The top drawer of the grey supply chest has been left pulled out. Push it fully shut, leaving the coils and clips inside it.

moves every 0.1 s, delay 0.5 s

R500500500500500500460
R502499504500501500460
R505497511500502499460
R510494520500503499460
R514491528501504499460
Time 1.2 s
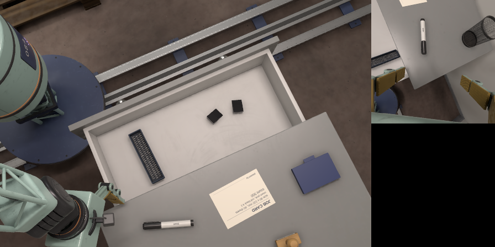C579 R447773226521595475487477403176e413578269

R519489537501505498460
R522489544502505498460
R523489548502506498460
R523490550502506497460
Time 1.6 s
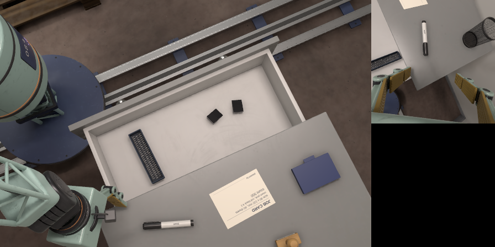C579 R449773229521594475485477404141e414578270

R523491552503506497460
R522493551503506497460
R521494551503505497460
R521496552503505498463
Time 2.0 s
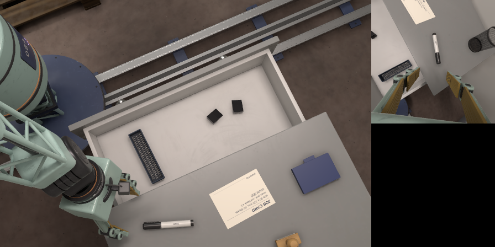C579 R457768246521594474477479405087e420573283

R520497553503505498500
R519498554503505497500
R518499553503505497500
R517501554503505498500
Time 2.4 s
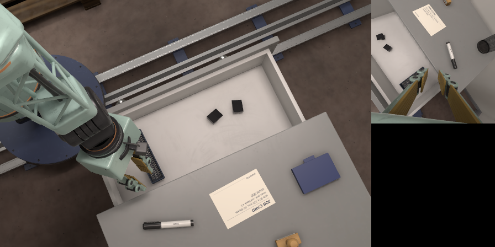C579 R467764268522594473466481408030e428570301

R515502555503505498500
R513503555503505498500
R511503554503505498500
R510505555503505498500
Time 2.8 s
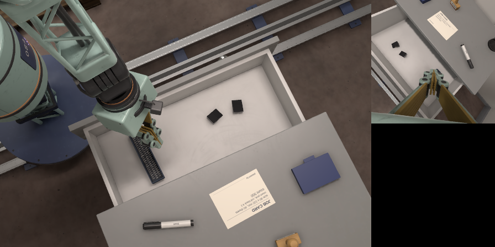C579 R475763290522594473458484411000e435568319

R508508555503506499500
R507512554503506500500
R506520550502506500500
R505530545502507500500
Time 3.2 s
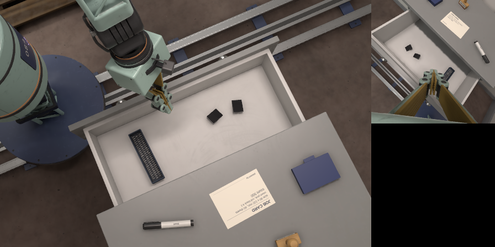C579 R481765314522593472450486415000e442569338

R506541534501507501500
R506548522501508501500
R505549511501508501500
R505543504501507502500
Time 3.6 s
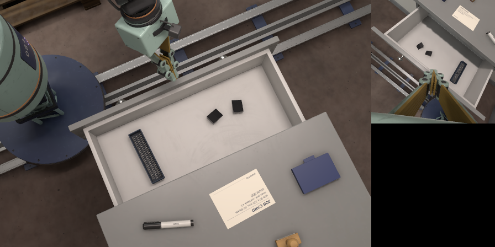C579 R485769337521593471441488420000e447572358

R504534500501505502500
R503527498501504501500
R502519498501503500500
R501512499500502500500
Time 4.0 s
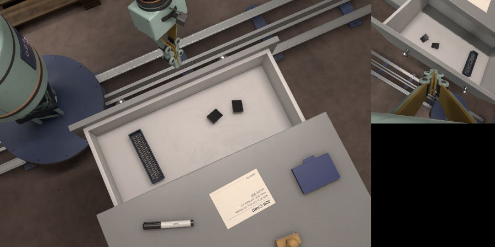C579 R487787350515593468432486428000e463588375

R501506499500501500500
R501502500
hold
hold
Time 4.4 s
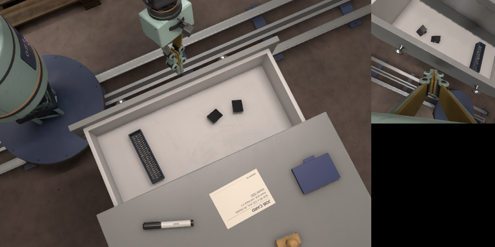C579 R488802350510594467426484434000e476603378

hold
R501500497
R503500494500501500500
R504500491
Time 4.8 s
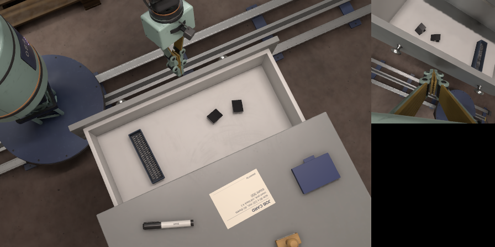C579 R488804350509594466426484435000e479607378

R505500490
R505500490500501499500
R505500490
R506500486500501499500
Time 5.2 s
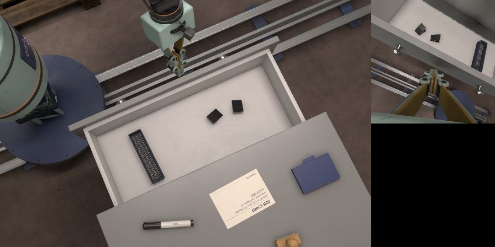C579 R489804349509594466426484435000e479607378

R509500480500501498500
R513500473500502498500
R514500469499502498500
R517500463499503498500
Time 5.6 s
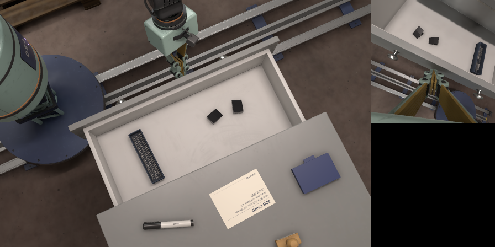C579 R491804345509594467424485436000e480607373

R519500459499503498500
R520500456499504498500
R519500457499504497500
R519500458499503497500
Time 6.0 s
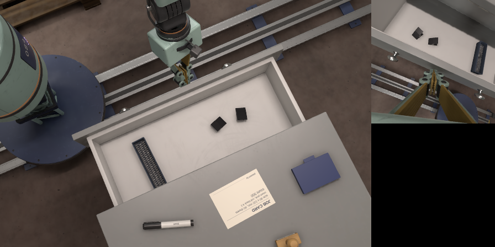C579 R494804337510594468423487438000e481607365

R519500457499503497500
R520500456499504497500
R519500457499504497500
R517500460498503497500
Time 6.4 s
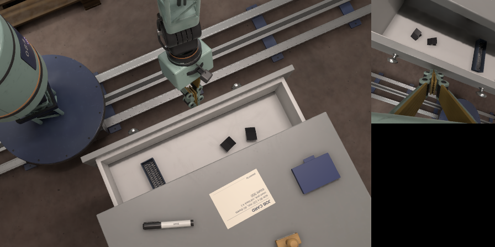C579 R502804320511594468420489441000e481607350

R516500464498503497500
R514500469
R512500473499502498500
R509500478
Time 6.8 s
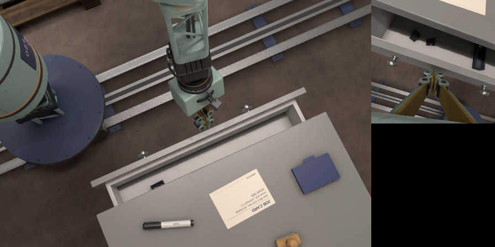C579 R509804303513594468417493445000e481608334

R508500482498502498500
R506500486
R505500489
R504500492
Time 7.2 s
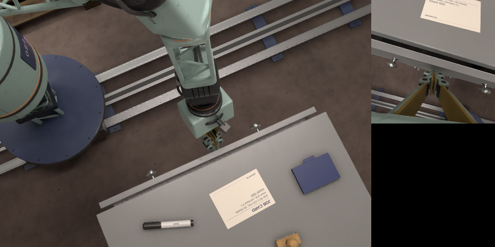C579 R515804289514594468415495448000e480610323

R503500494
hold
hold
R500498503
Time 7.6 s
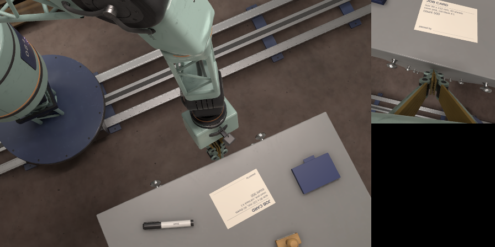C579 R518805282515593467414496450000e479611318

R496496510500501499540
R491491520500500499540
R488486527500500499540
R485477533500500499540
R483468535500499498540
